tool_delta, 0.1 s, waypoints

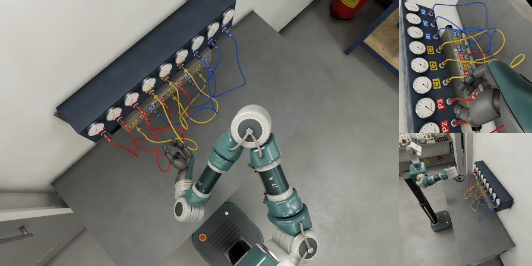R -101 913 166, -69 0 73, 56 64 53, 24, tips 15 27 124, 24 66 126, 6 66 125, -10 40 66, -22 39 59. Base. Camera 1322, 0 97 22, 100 0 0

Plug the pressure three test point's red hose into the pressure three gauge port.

R501492462499500500501i500500500m500501500r500500500l500500500 B501500500
